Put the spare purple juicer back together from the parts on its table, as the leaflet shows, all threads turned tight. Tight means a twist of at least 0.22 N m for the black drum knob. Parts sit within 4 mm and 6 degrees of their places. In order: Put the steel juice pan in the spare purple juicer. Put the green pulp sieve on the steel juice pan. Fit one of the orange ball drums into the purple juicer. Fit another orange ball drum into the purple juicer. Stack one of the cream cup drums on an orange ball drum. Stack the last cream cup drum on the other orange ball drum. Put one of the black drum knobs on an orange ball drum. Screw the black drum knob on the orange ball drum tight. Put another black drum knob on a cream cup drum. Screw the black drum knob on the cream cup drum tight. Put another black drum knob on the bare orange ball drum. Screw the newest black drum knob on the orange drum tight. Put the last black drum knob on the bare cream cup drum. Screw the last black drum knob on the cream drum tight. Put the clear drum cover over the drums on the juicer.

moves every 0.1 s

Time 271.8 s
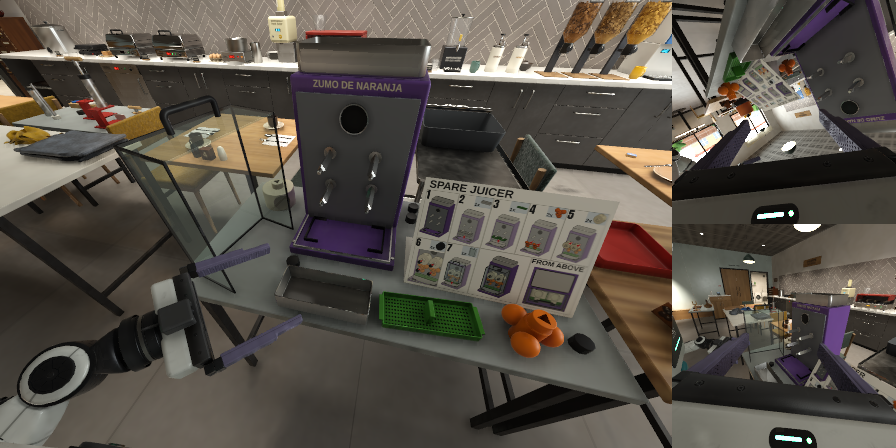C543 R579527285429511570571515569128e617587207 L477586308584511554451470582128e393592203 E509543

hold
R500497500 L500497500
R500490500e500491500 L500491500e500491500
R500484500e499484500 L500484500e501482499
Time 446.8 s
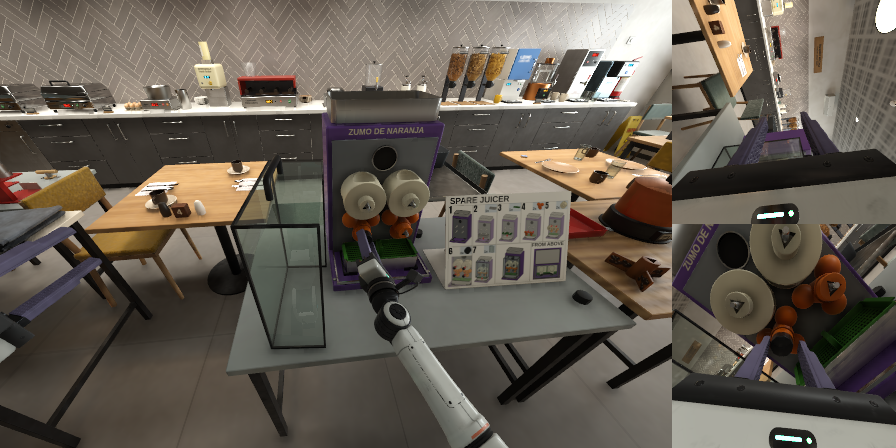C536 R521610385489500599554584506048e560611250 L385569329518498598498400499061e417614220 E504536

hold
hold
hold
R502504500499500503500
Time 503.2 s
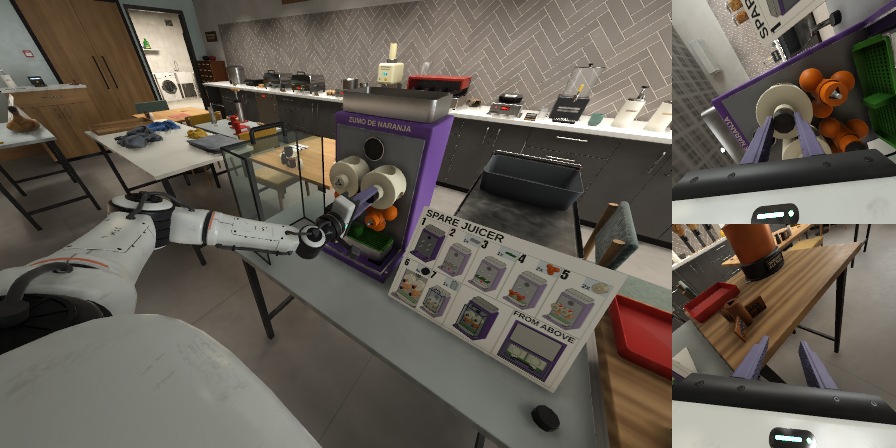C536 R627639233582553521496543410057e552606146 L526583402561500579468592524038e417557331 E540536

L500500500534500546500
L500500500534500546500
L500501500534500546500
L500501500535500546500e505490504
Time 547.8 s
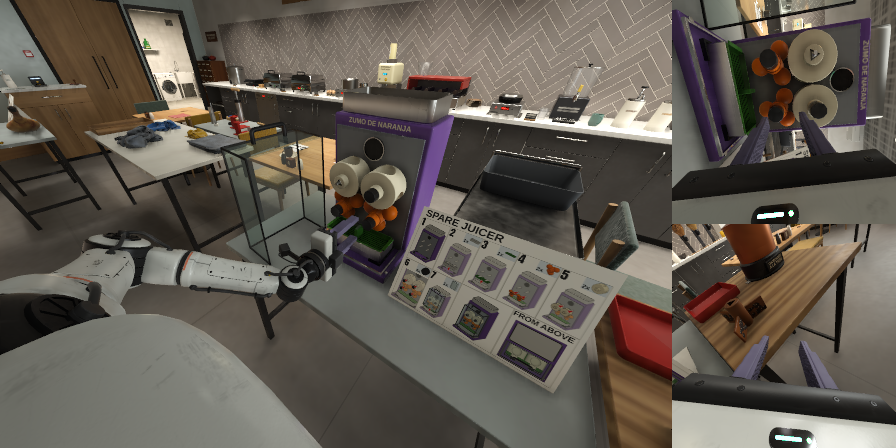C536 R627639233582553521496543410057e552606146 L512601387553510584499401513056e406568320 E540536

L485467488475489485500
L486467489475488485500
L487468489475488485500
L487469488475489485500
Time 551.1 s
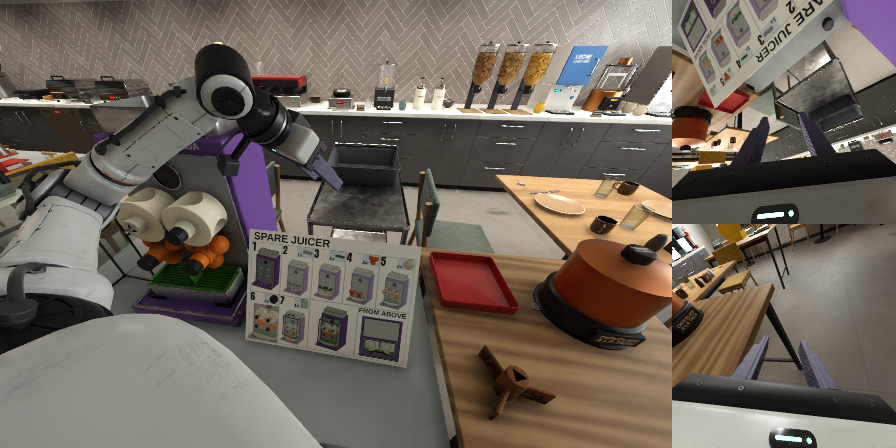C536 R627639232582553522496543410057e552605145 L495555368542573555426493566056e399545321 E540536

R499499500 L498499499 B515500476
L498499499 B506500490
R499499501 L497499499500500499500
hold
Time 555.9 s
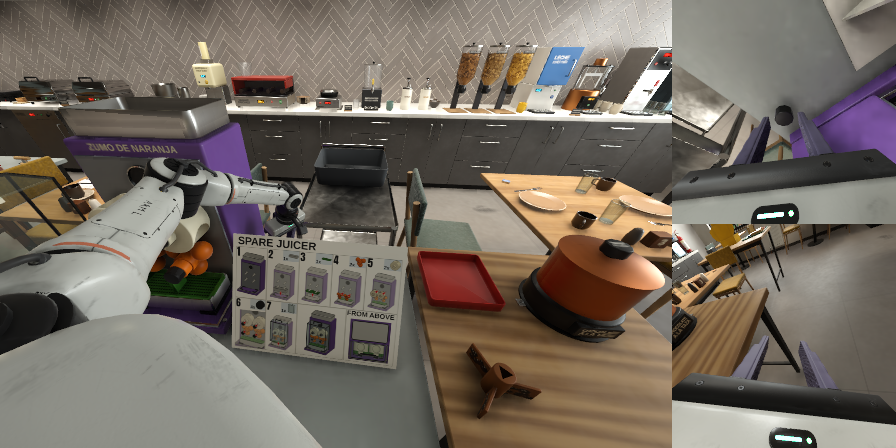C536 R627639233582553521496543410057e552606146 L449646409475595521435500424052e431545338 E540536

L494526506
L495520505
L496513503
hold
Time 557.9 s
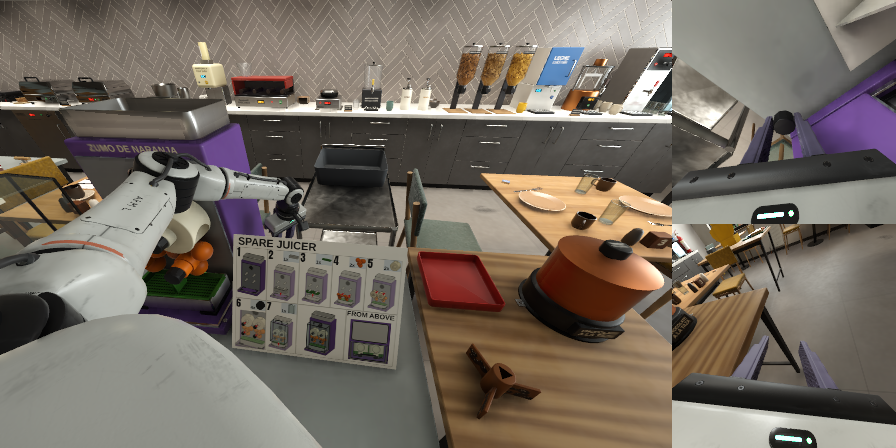C536 R627639233582553521496543410057e552606146 L451639408476595522435501424038e429542338 E540536

L510461490e489480496
L511459491e491484497
L512458491e491487496
L513457491500500500500e494486497
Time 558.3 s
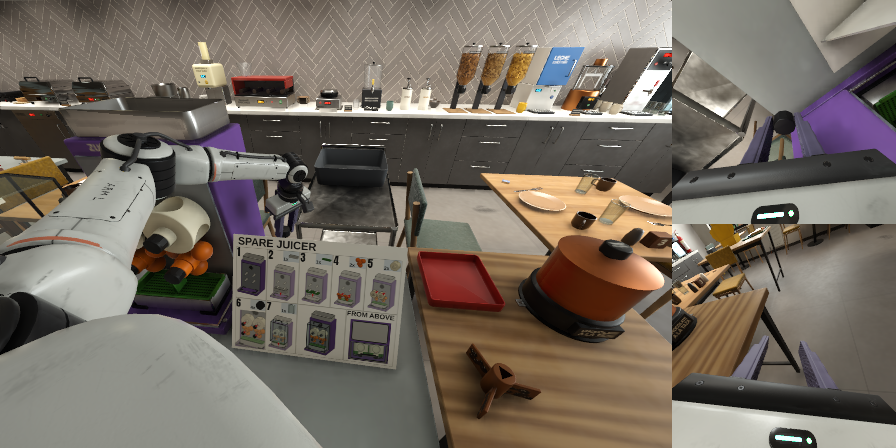C536 R627639233582553521496543410057e552606146 L457619403476595522435501424038e424535336 E540536

L516457491501501500500e496485497
L526459492503502498500e500484498
L536462494505504496500e504486500
L547470497508506494500
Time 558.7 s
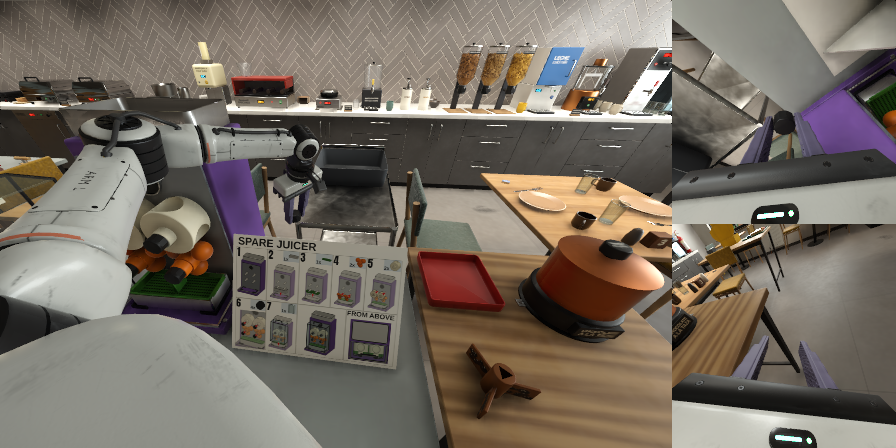C536 R627639233582553521496543410057e552606146 L470601400481594529431509428038e423528335 E540536

L556477498510508492500
L559480496511508491500
L560480493510508490500
L559480489509508488500e509492501
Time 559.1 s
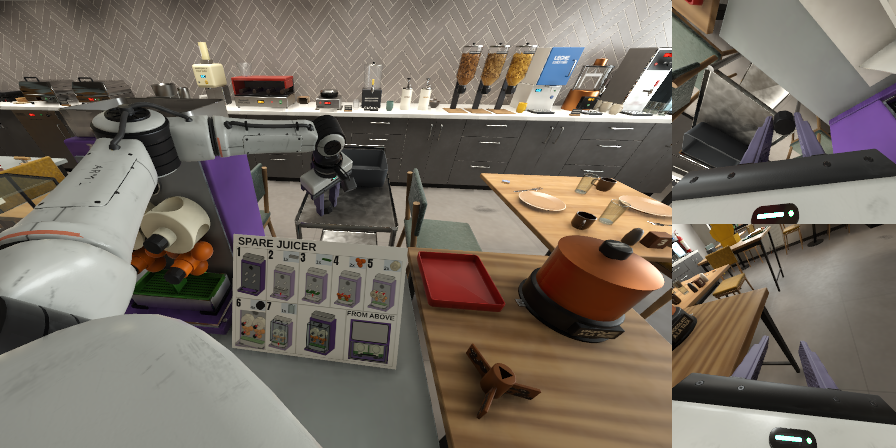C536 R627639233582553521496543410057e552606146 L496592398498590545426529439038e428526336 E540536

L558481484509508488500e509492501
L557482480508508487500e508495501
L557483476507508486500e510498502
L555484472505507485500e510499502
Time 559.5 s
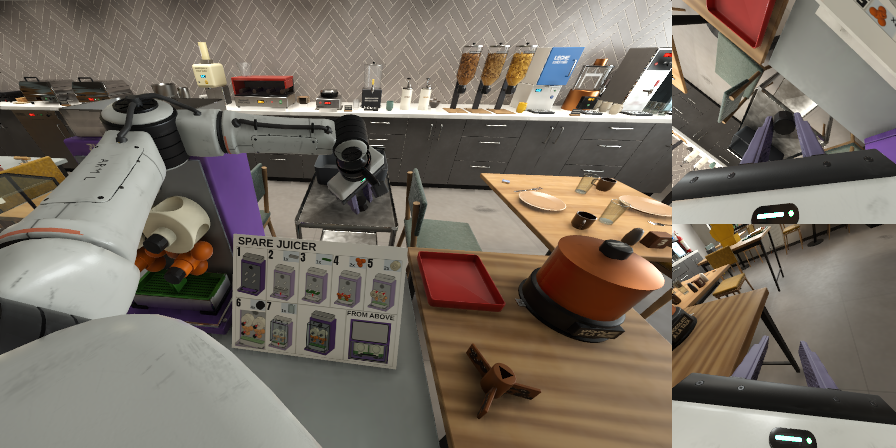C536 R627639233582553521496543410057e552606146 L518585390518583553427548451038e432523337 E540536

L553486468504507485500e510499502
L550488464502507484500e509501502
L548489460500507483500e508502502
L545491456498506482500e507504502
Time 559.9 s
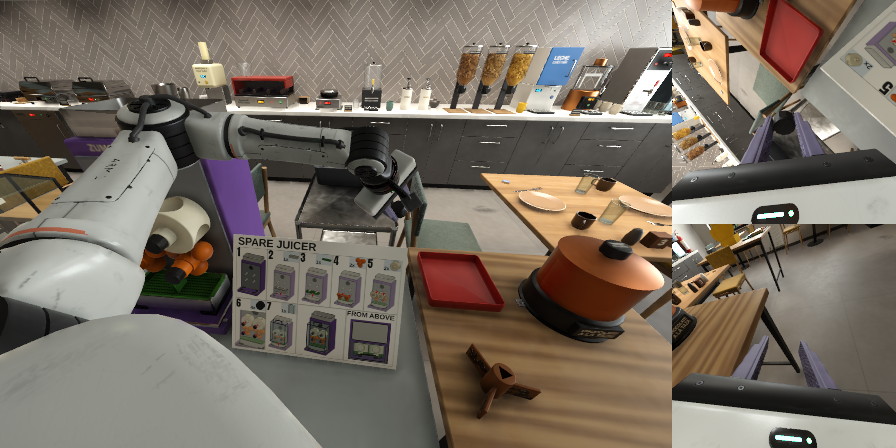C536 R627639233582553521496543410057e552606146 L540579374542573553437566460038e437523338 E540536

L543493453495505481500e507508503
L540495450492504481500e508509503
L536496447489504480500e507512503
L532498445486503479500e506516503
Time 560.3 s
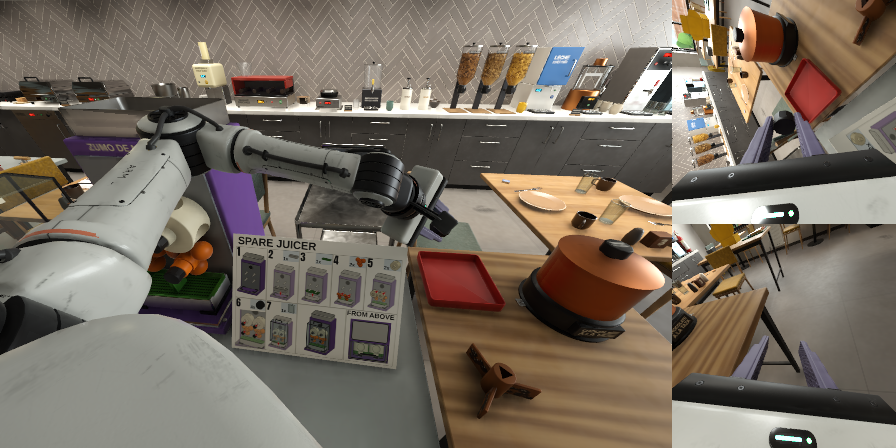C536 R627639233582553521496543410057e552606146 L560576349568561541458578453038e441527339 E540536

L528499445482502479500
L521500451481501481500
L515499460482500484500
L510499472485499488500
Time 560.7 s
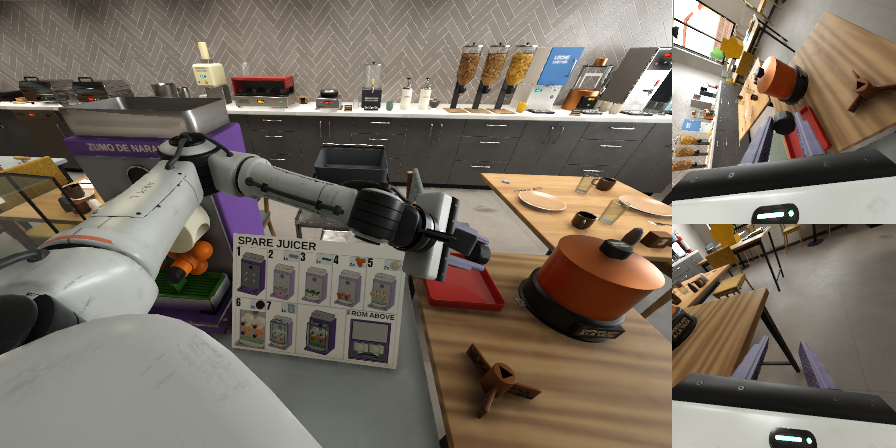C536 R627639233582553521496543410057e552606146 L568576331582550527476572435038e443536340 E540536

L507500481489499492500
L503501490494500496500
L501500497
hold
hold
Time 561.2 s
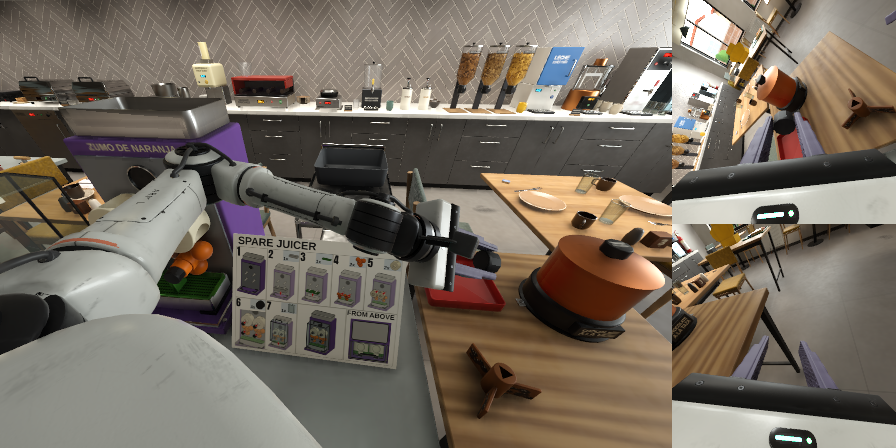C536 R627639233582553521496543410057e552606146 L570576325586547522482567428038e443540340 E540536

B497500497
B489500489
B478500477
R499499498 B467501464
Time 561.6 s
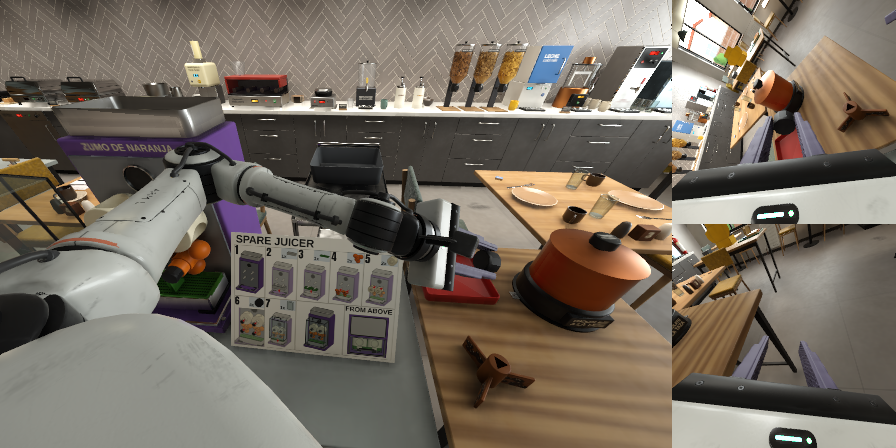C536 R627639233582553521496543410057e550606143 L570576325586547522482567428038e443540339 E540536

L500499498 B457502453
B448503444
R500500499 L500499499 B442503438
B438504433
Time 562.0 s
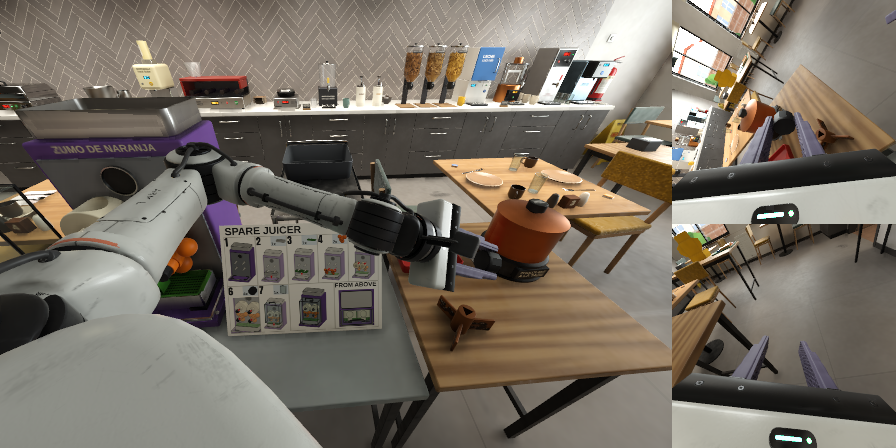C536 R627639233582553521496543410057e552605145 L570576325586547522482567428038e443540340 E540536

R500500499 B436504430
B435504429
B437504432
B441504436
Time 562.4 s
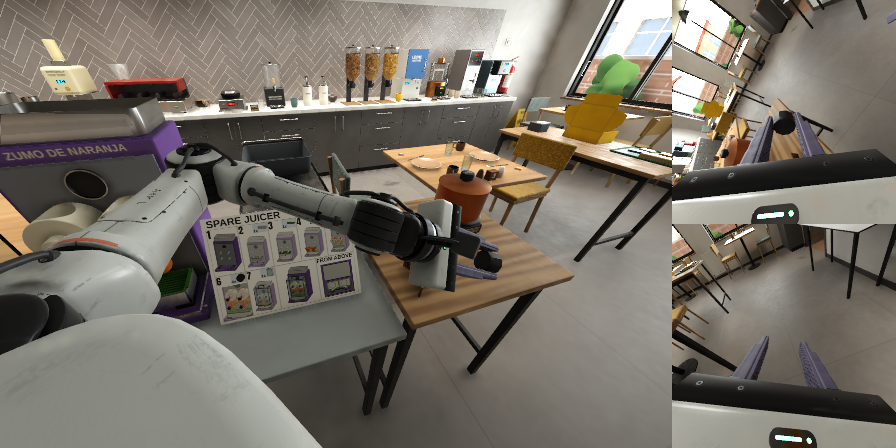C536 R627639233582553522496543410057e552605146 L570576326586547522482567428038e443540341 E540536

B447503442
B455502450
R500500501 B464502460
L500501501 B474501472
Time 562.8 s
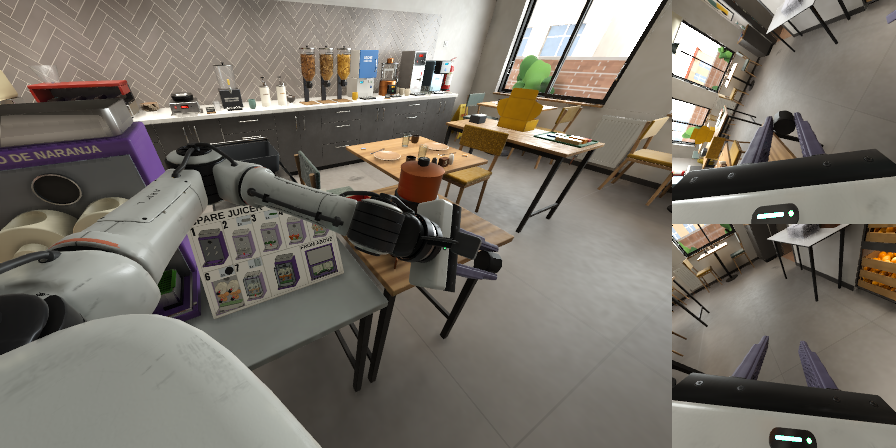C536 R627639233582553522496543410057e552605146 L570576326586547522482567428038e443540341 E540536

R500500502 B485500484
L499501502 B494500497
R501501502 B492500509
B482500521
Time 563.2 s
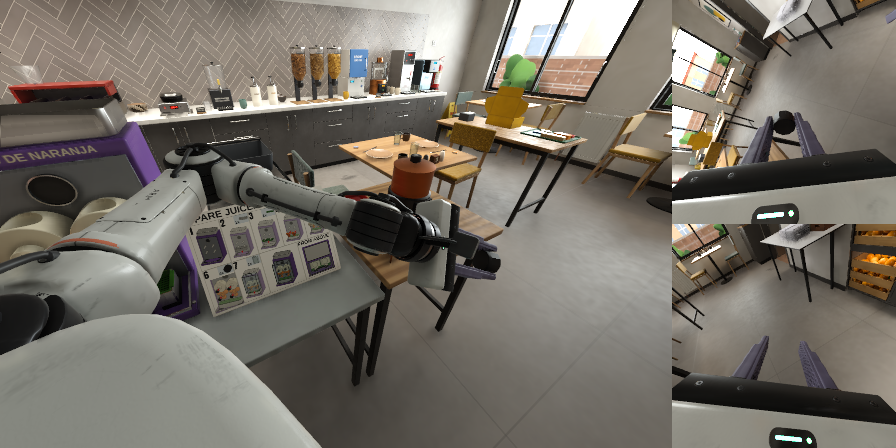C536 R627639233582553522496543410057e552605145 L569576325586547522482567428038e442540340 E540536

L498498499 B469499533
R498499499 B458498544
L498499499500499500500 B449497553
B443497560
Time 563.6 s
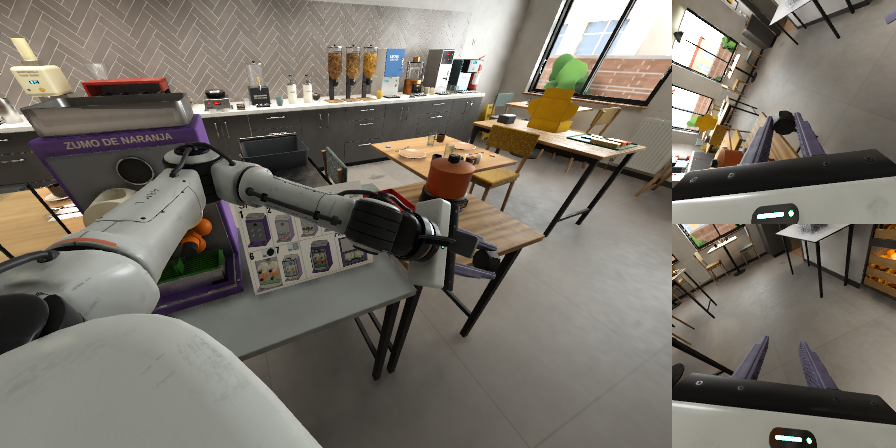C536 R627639233582553521496543410057e552606146 L569576326585547522482567428038e442540340 E540536

R500499500 L499499499 B438497565
B436496568
B435496569
B437496567
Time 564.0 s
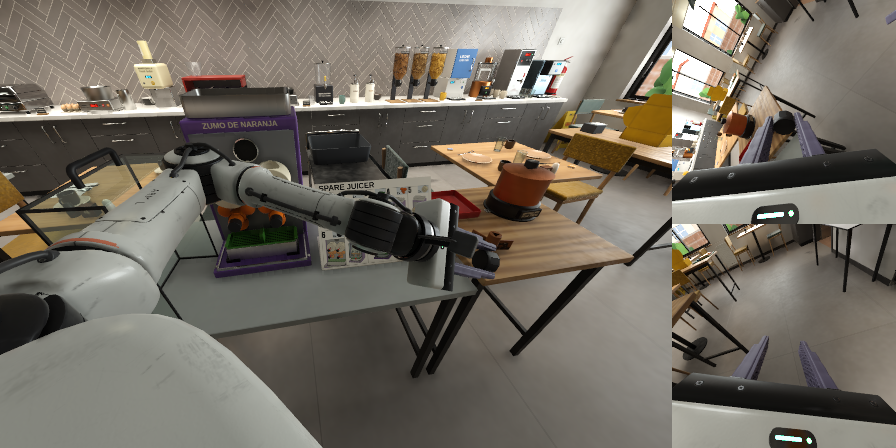C536 R627639233582553521496543410057e552606146 L569576326586547522482567428038e443540340 E540536

L500500500 B440496563
B446497557
B454498550
B463498540
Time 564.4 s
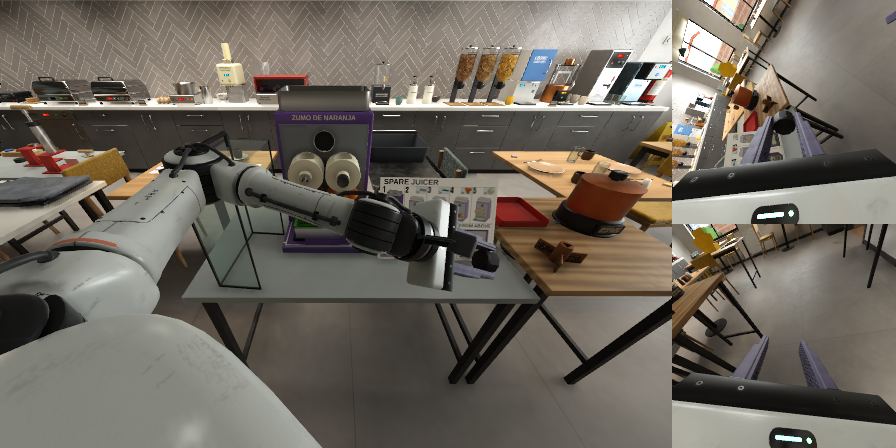C536 R627639233582553521496543410057e552606146 L569576326586547522482567428038e439540338 E540536

R501501500 L502501501 B473499529
L503501500 B484500517
R501501499 L503501500 B496500508
B509500510
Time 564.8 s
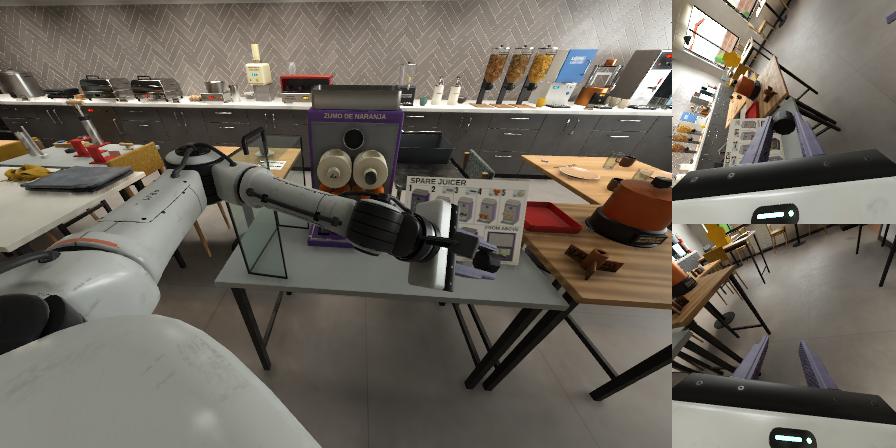C536 R627639233582553521496543410057e553606146 L570576326586547522483567428038e444540341 E540536

B521500522
R500500502 L500501502 B532501537
B543502550
R500500502 B551503560
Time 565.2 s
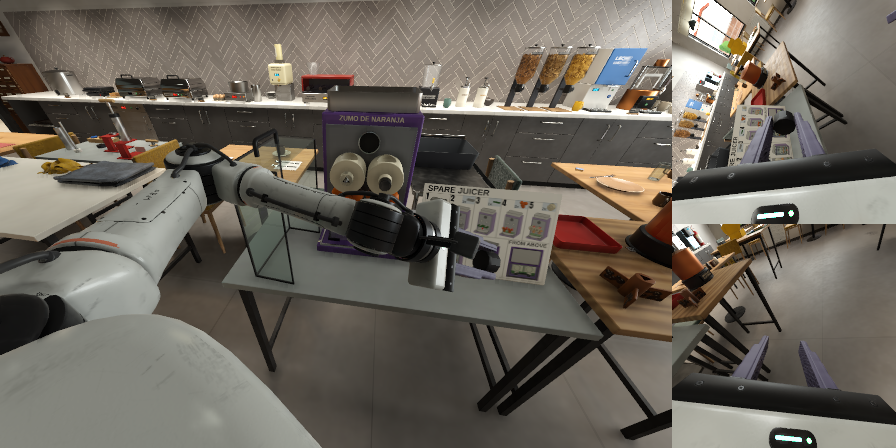C536 R627639233582553522496543410057e552606146 L570576326585547523483567428038e443540341 E540536

R501501502 L500501502 B557504567
B560504571
R499500501 B561504572
B560504570
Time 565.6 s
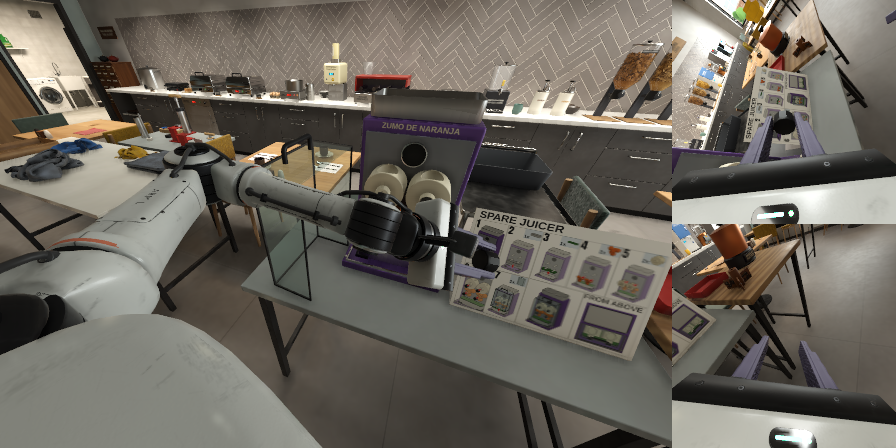C536 R627639233582553521496543410057e552606146 L569576326585547522482567428038e442540340 E540536

B555504565
B548503557
R499499499 B540502547
B529501534
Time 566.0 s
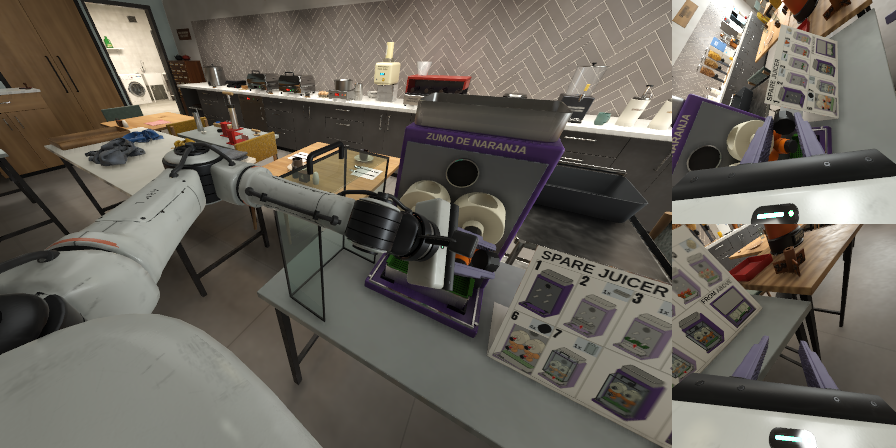C536 R627639233582553521496543410057e552606146 L569576326585547522482567428038e442540340 E540536

R500500498 B517500520
L500499498
hold
R500499499 L500499498
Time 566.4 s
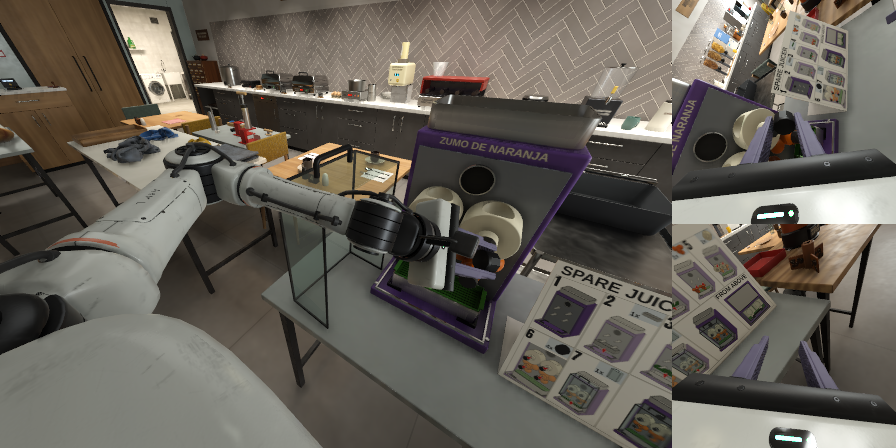C536 R627639233582553521496543410057e552606146 L570576326585547522482567428038e443540340 E540536

hold
hold
hold
L503499501496499496500
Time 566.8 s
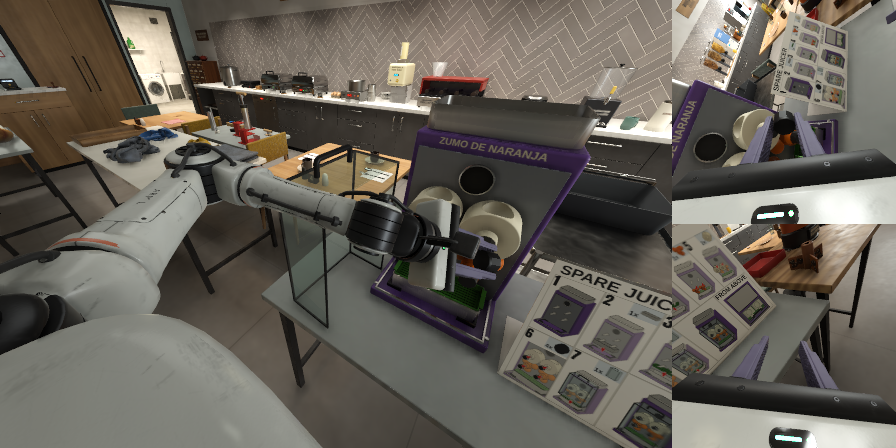C536 R627639233582553521496543410057e552606146 L570576325585547522482567428038e443540340 E540536

L507498502491497492500
L509498502485496487500
L510498502481495484500
L508500502478494483500
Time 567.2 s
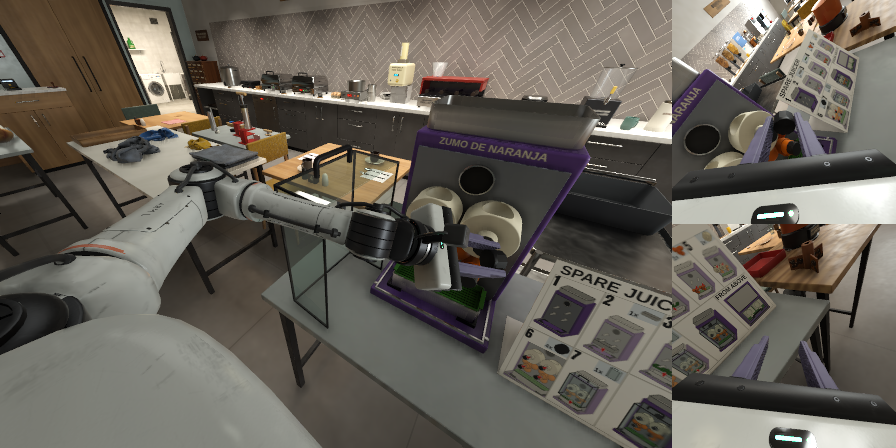C536 R627639233582553521496543410057e552606146 L573575326592536519497552414038e441550339 E540536

L505502502477493484500
L501504501476493485500
L498504501476492486500
L495503502476491486500
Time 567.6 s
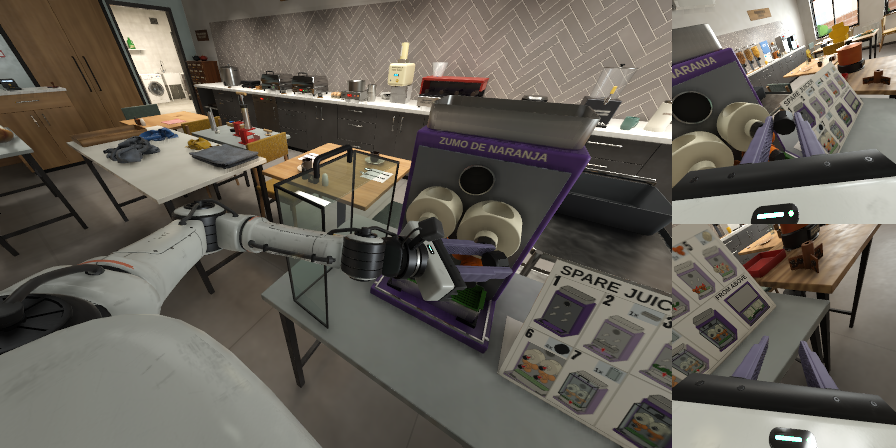C536 R627639233582553521496543410057e552606146 L574576327596521519516516403038e437566335 E540536

L494501504476491486500e491534483
L492499507476490486500
L490497509476489487500
L488497512477488487500
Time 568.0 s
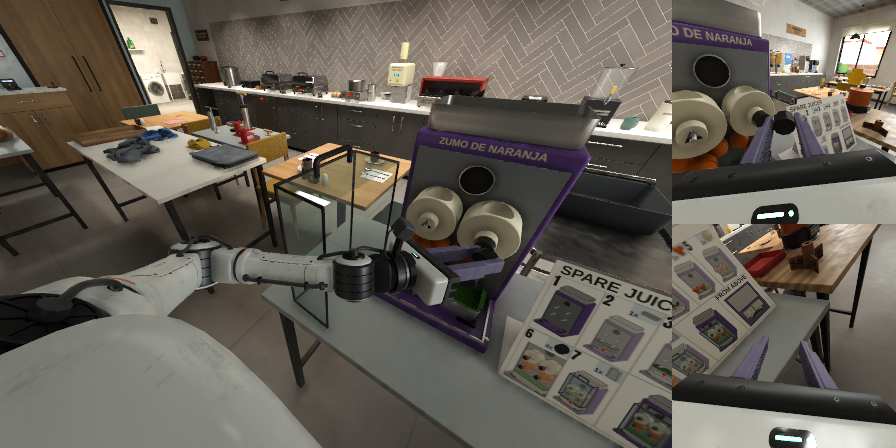C536 R627639233582553521496543410057e552606146 L571576330595510528530476408038e433581327 E540536

L487496514477489486500
L486497518477489486500
L484498521477488487500e495522478
L482501523477488487500e496520478
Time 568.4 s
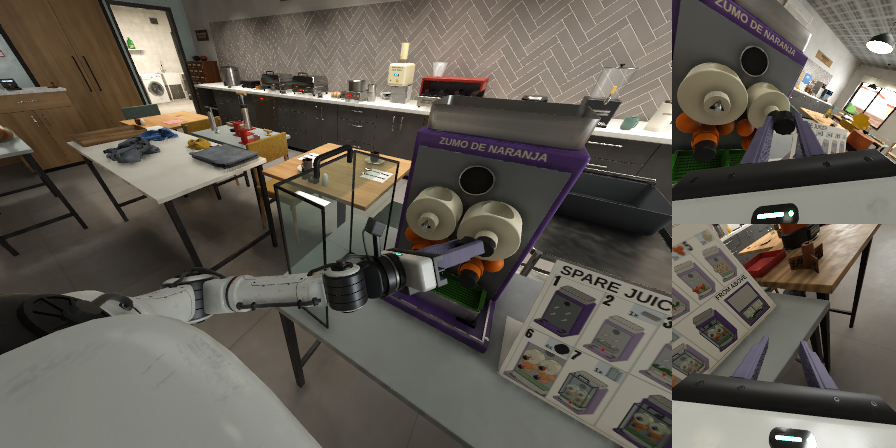C536 R627639233582553521496543410057e552606146 L565575336592504540535444425038e431592317 E540536

L481504525477489487500e495519477
L481508527477489487500e495517478
L480511528477490488500e495514480
L481513527479492490500e495510484
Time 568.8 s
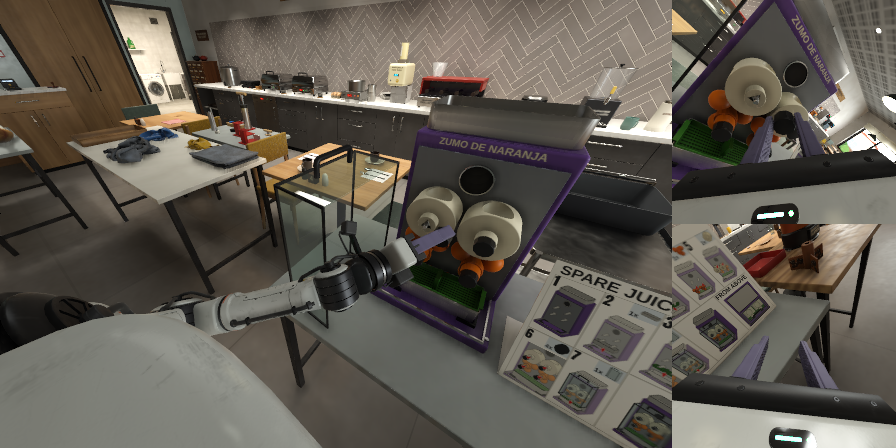C536 R627639233582553521496543410057e552606146 L555578349583504555530413461038e428599307 E540536

L484514524482493491500e495507488
L488512518486495494500e496504492
L492509512491497496500e497502495
L496505506495498498500e499501498
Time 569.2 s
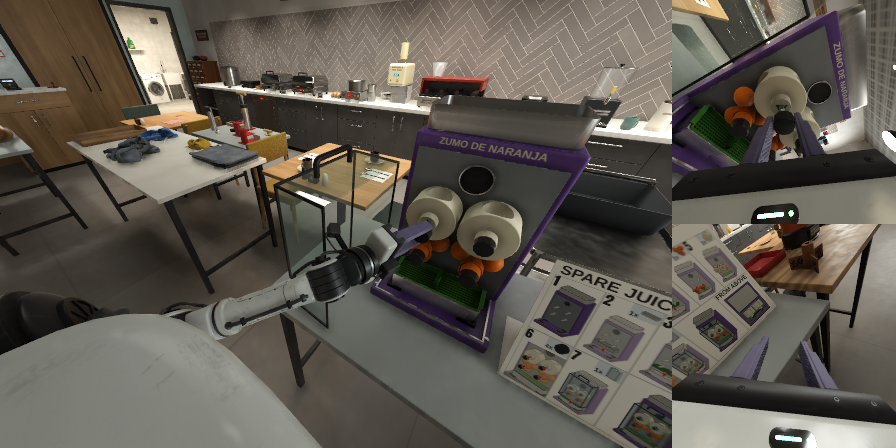C536 R627639233582553521496543410057e552606146 L550583357580508560523404483038e426601304 E540536

Le500501499
L500499500
L500499500
hold
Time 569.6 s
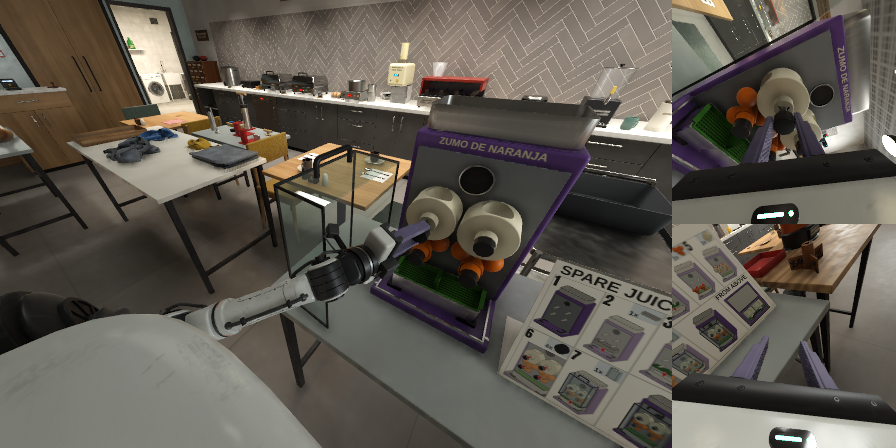C536 R627639233582553521496543410057e552606146 L549584358579509560522404485038e426601303 E540536

L501500500502500503500
L501500501505500506500
L502499502507501510500
L503499503509501513500
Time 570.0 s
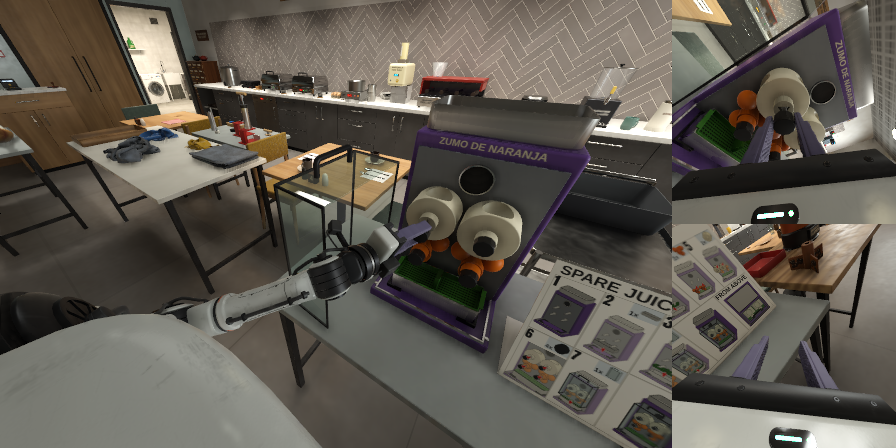C536 R627639233582553521496543410057e552606146 L550584358579511561528406480038e426599307 E540536

L503498502509501513500
L502499502507500511500
L501499501505500507500
L501499501503500504500
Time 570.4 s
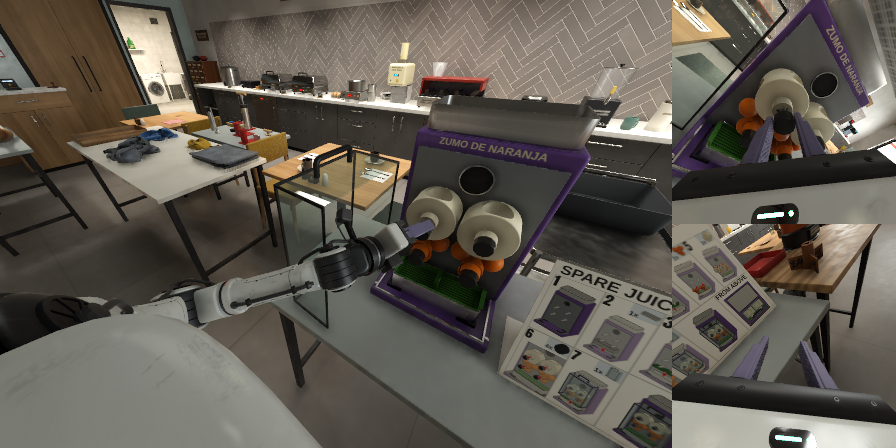C536 R627639233582553521496543410057e552606146 L551583359576517562544416469038e428595313 E540536

L503500504
L505500508
L506500508
L505499507
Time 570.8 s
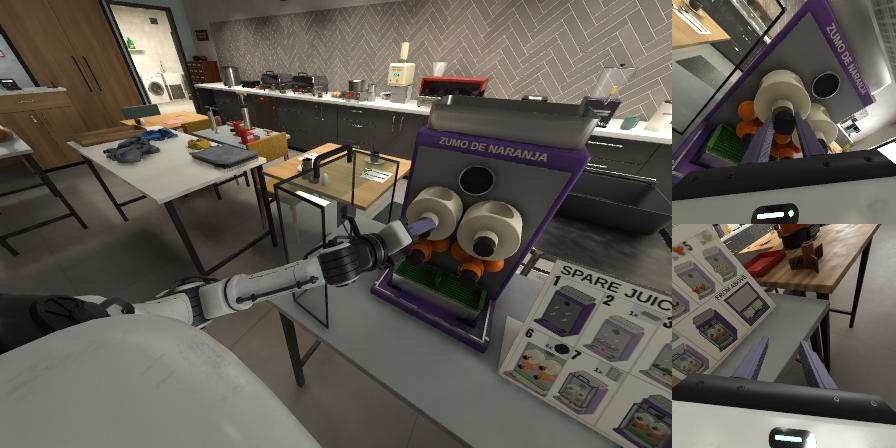C536 R627639233582553521496543410057e552606146 L553583362576518562546417468038e430594314 E540536

L504500506
L503500504501500501500e501495505
L502500502506502505500e500492508
L502499501509501512500
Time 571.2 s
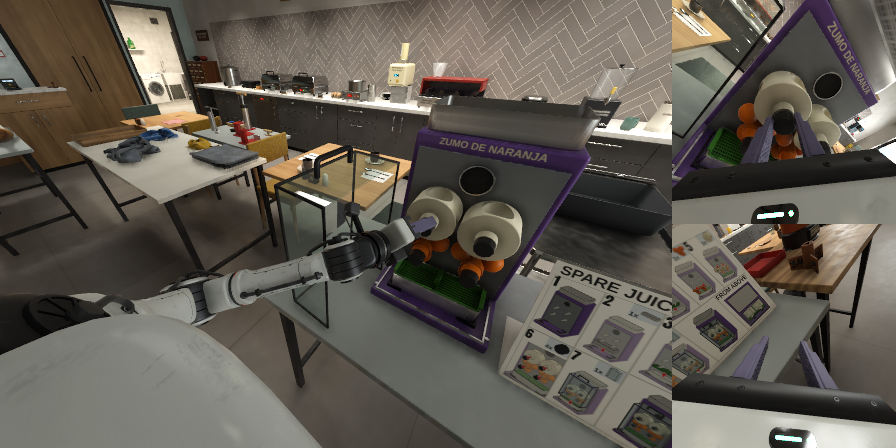C536 R627639233582553521496543410057e552606146 L554583364575520563550420466038e432593317 E540536

L502500501511501514500
L502500501510501513500
L502500501507501508500
L502500501503501503500
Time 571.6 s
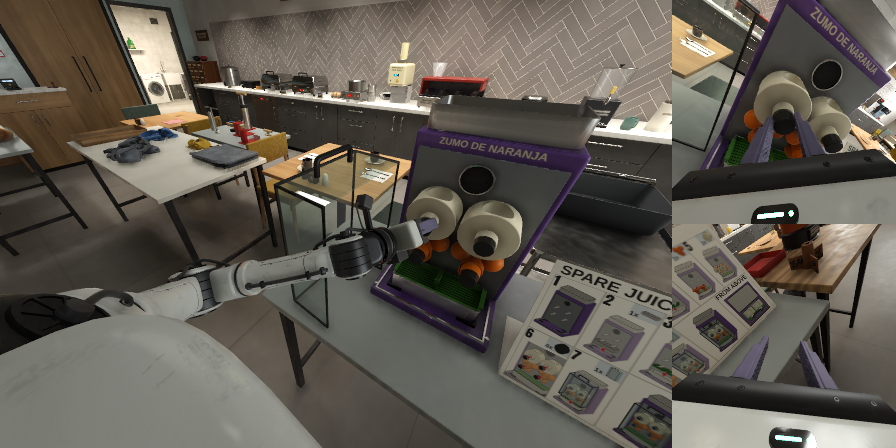C536 R627639233582553521496543410057e552606146 L554583364571525566563435456038e434589321 E540536

hold
hold
L500500500500500500500
hold
hold
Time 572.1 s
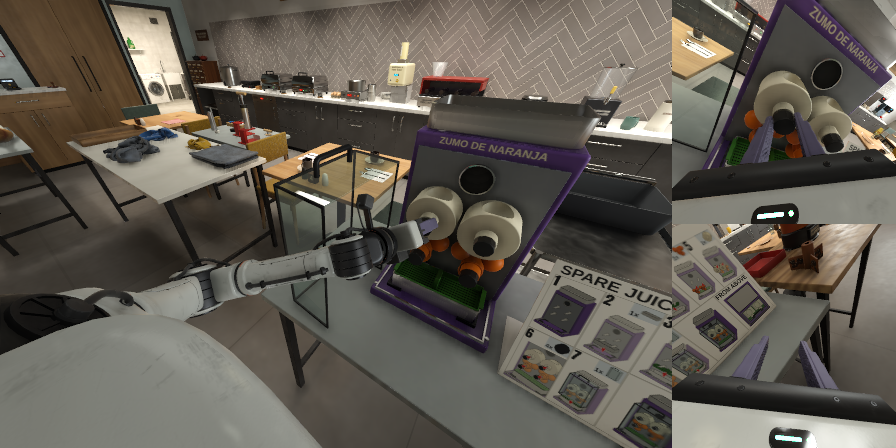C536 R627639233582553521496543410057e552606146 L553583363571525566563436456038e434589321 E540536

hold
L501500500500500500517
hold
hold
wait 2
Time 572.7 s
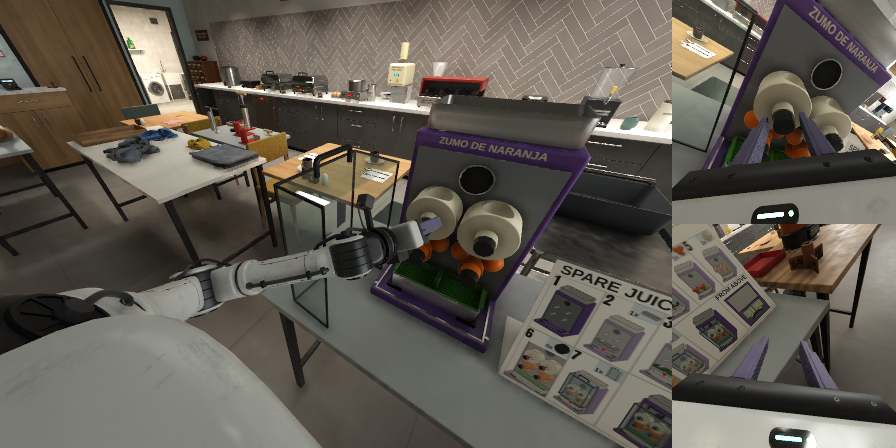C536 R627639233582553521496543410057e552606146 L554583363571525566563436456055e434589321 E540536

hold
L500501501502499499500
L501501501506494496500
L501500500510490493500
